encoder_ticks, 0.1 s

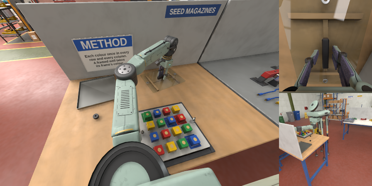R joints -1 96 84 61 -93 -99 16, 787 -326 40, 0 0 -100, 97 23 0, 41. Torso joints 618. Base. Camera 233 -17 497, 66 -14 -74, -21 -98 0
2042,3145,3002,2742,995,926,2229,41,618,0,0,2048

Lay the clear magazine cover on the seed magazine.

2042,3146,3001,2742,995,926,2229,7,618,0,0,2048
